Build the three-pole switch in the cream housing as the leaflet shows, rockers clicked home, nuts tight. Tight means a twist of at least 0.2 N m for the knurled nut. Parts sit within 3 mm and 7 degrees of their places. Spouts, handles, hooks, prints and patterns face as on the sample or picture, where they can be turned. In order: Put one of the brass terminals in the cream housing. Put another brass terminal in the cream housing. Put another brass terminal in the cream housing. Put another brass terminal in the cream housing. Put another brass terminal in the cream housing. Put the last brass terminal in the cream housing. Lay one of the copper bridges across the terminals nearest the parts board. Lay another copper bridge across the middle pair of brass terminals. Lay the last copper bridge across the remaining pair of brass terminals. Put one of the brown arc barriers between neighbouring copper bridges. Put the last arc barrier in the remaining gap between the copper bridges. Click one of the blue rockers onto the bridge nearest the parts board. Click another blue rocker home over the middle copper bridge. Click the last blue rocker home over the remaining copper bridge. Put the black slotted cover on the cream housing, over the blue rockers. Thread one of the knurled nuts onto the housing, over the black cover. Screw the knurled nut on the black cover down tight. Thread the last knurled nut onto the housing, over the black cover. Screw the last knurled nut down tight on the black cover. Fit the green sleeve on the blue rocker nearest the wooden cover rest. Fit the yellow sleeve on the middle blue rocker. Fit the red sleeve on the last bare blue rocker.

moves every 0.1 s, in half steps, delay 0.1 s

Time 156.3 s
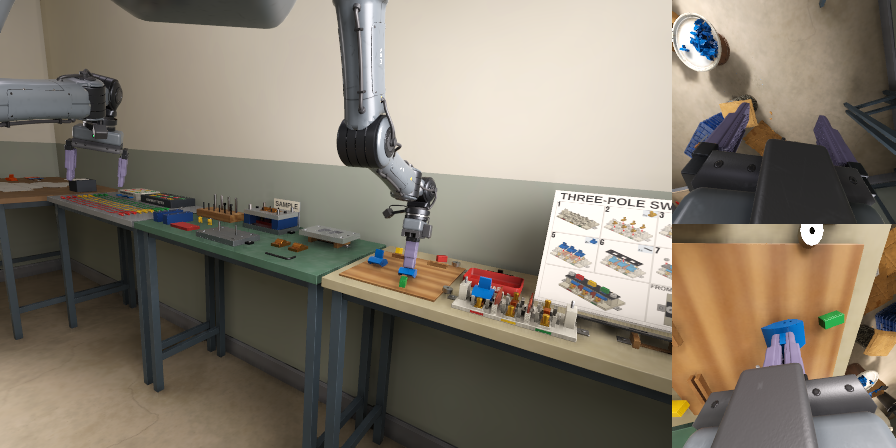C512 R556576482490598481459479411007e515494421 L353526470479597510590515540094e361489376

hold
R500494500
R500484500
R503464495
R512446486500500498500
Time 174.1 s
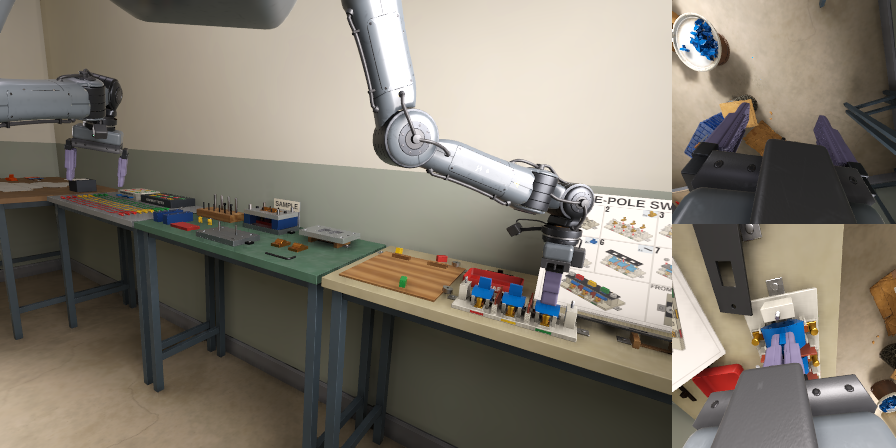C512 R617572423500600500444500417007e531492410 L353526469479597510590515540094e361489376

hold
hold
hold
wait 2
R500494500
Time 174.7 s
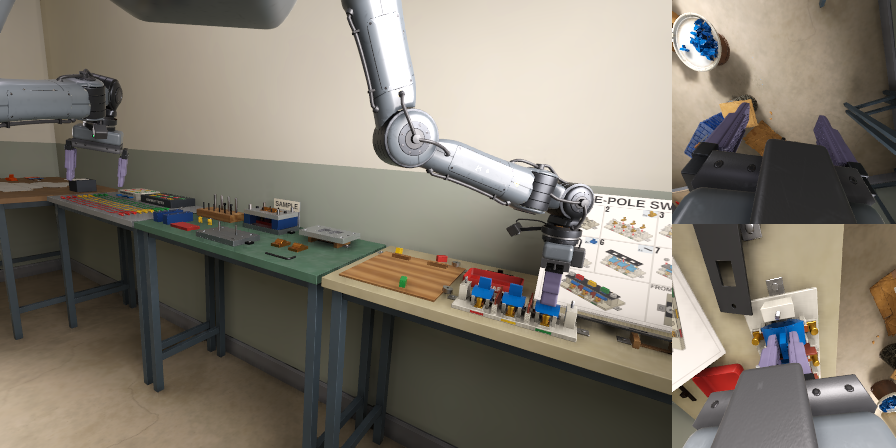C512 R617572423500600500444500417017e531492410 L353526470479597510590515540094e361489376

R500486500
R500472500
R502460500
R512462496
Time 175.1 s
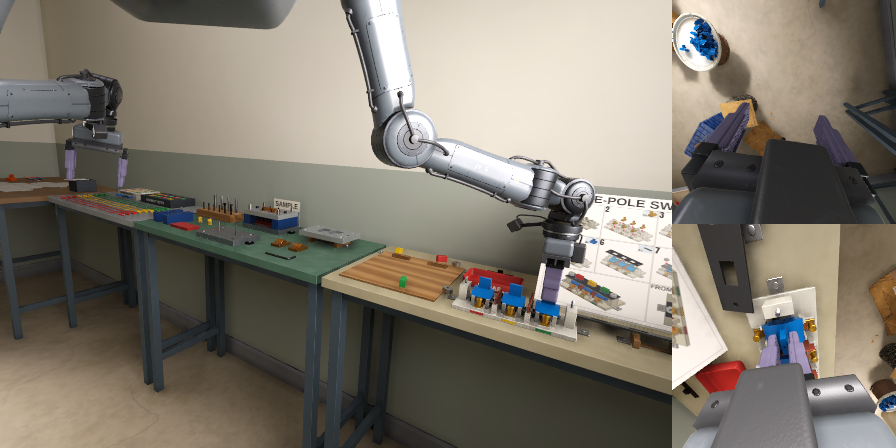C512 R617569423500600500444500417017e530493410 L353526470479597510590515540094e361489376

R525474492
R548486484
R571494476
R586498470
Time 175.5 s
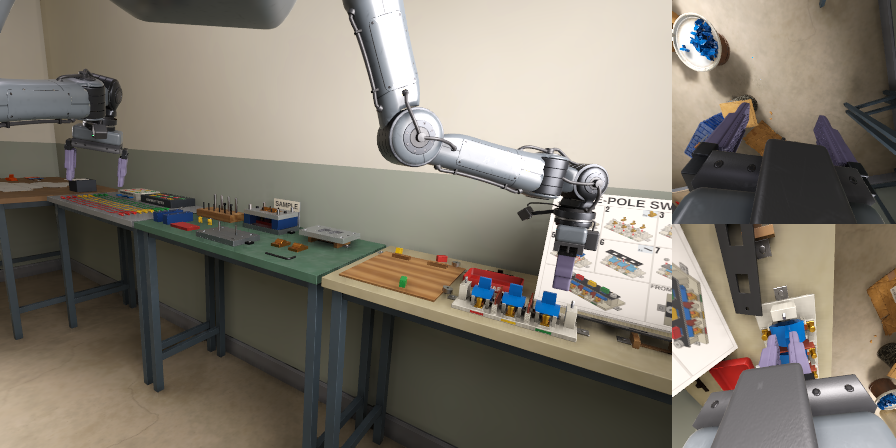C512 R623563421500600500444500417017e535491409 L352526470479597510590515540094e361489376

R590500469
R580500471
R567498475
R544500485
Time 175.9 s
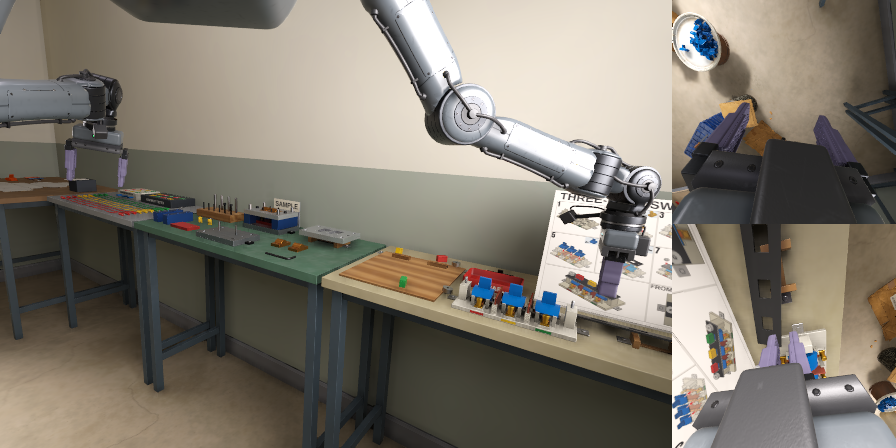C512 R642563414500600500444500417017e556480409 L353526470479597510590515540094e361489376

R521500493
hold
R500502498
hold
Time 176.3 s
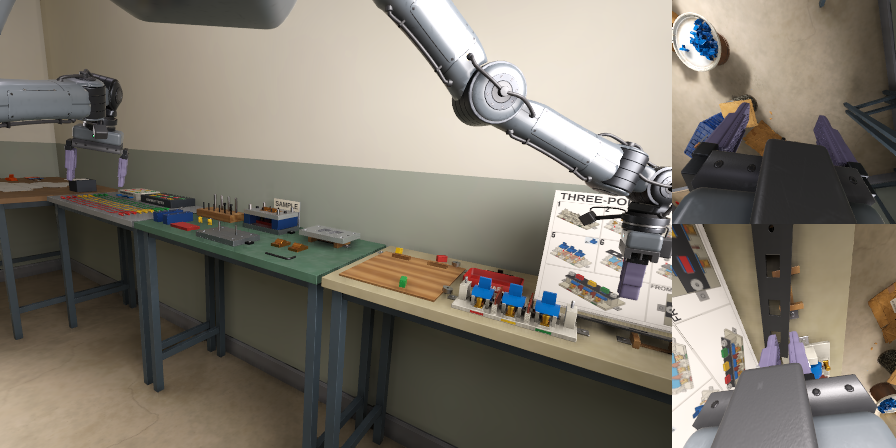C512 R648562412500600500444500417017e564473408 L353526470479597510590515540094e361489376

hold
hold
L500502500
Re498508498 L500506500
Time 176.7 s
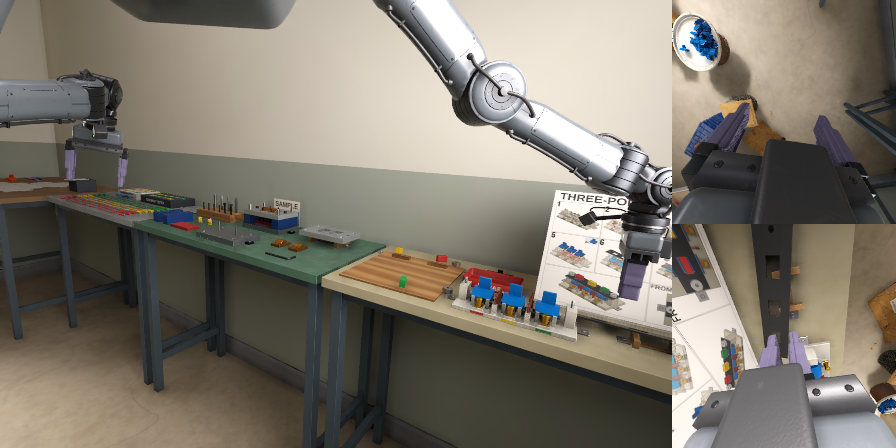C512 R648562412500600500444500417017e564473408 L353526470479597510590515540094e361489376

Re494518499 L500512500e500512500
R500498500e492526499 L500516500e500518500
Re490530500 L500518500e500522500
Re490536500 L500522500e500526500
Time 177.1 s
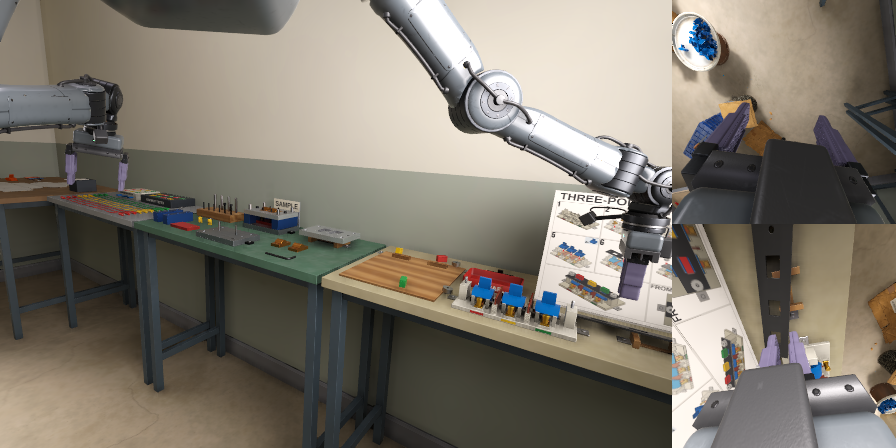C512 R648562412500600500444500417017e563476408 L353529470479597510590515540094e361492376

Re490538500 L500528500e500530500
Re489542498 L500532500e500532500
Re489544498 L500534500e500536500
Re492546499 L500536500e500538500
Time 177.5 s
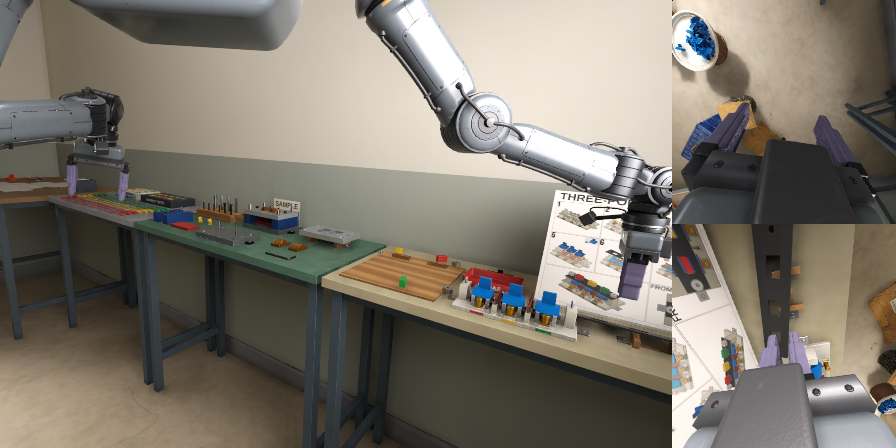C512 R648562412500600500444500417017e560485408 L353536470479597510590515540094e361498376

Re492546499 L500538500e500540500
Re494544499 L500540500e500540500
Re496542501 L500542500e500540500
Re498542500 L500542500e500540500
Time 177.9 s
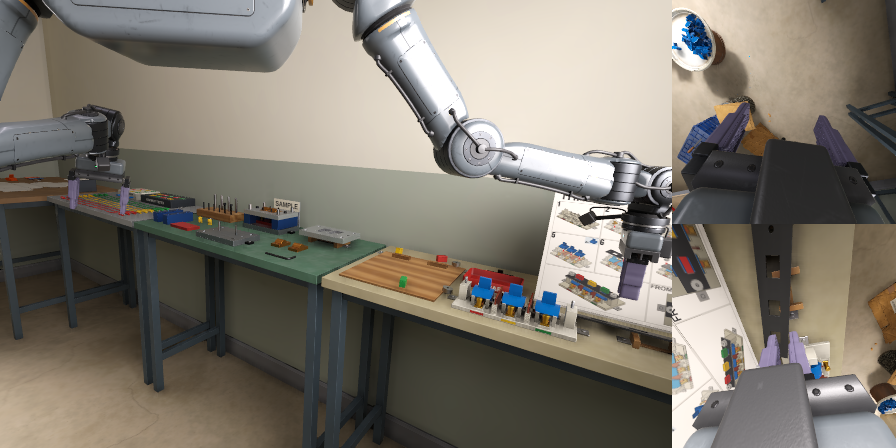C512 R648562412501600500444500417017e558495408 L353545470479597510590515540094e361507376

R500500502e498542498 L500542500e502540500
Re500540498 L500542500e502540500
Re500540500 L500542500e500540500
Re502540500 L500540500e500540500
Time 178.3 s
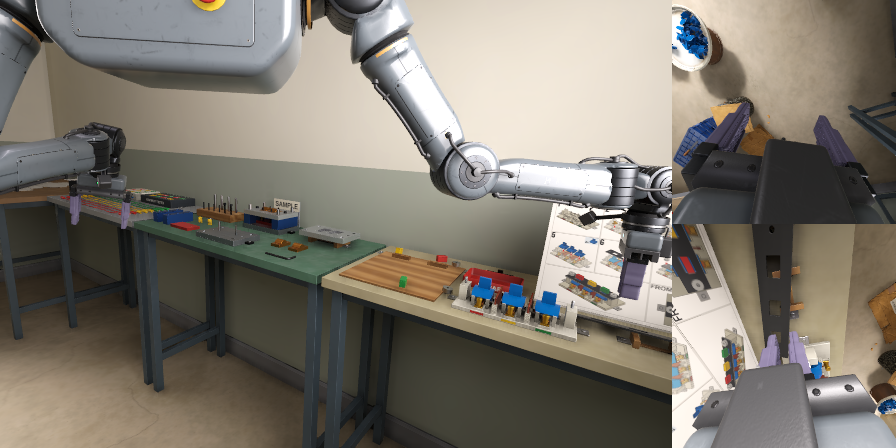C512 R648562412500600500444500417017e558505407 L353554470479597510590515540094e362515375

Re502538500 L500538500e500540500
R500500500e504538499 L500536500e500540500
Re504538499 L500534500e498540500
Re504534499 L500530500e498538500
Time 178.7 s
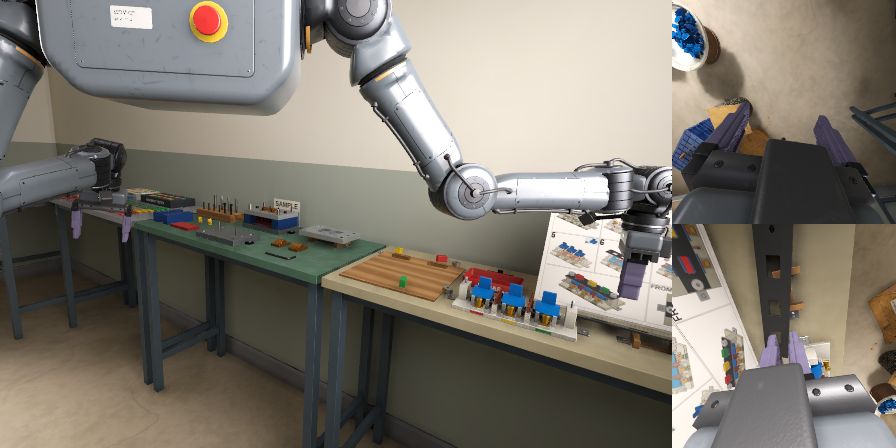C512 R648562412500600500444500417017e558513407 L353563470479597510590515540094e362525375

Re504528499 L500528500e500530500
Re504520501 L500524500e500524500
R500502500e504516501 L500520500e500520500
Re504512499 L500516500e500516500
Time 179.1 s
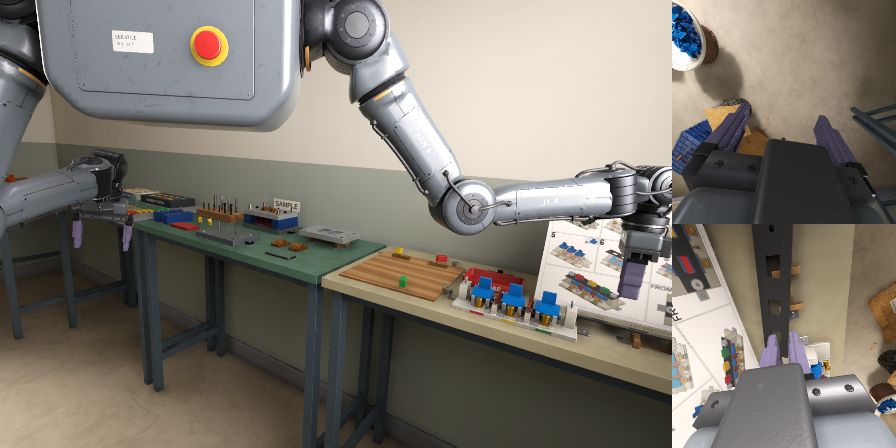C512 R648562412500600500444500417017e559520407 L353569470479597510590515540094e361532376

L500510500e500510500
L500506500e500506500
hold
hold
